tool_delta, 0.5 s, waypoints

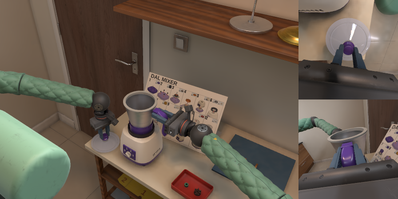R 34 750 883, -79 0 62, 62 0 79, 29. L -221 977 985, 0 100 0, -78 0 -63, 25. Base. Camera 1039, 0 61 79, 100 0 0

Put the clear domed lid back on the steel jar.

R501498499500500499471 L504500304500500500476 B500500500
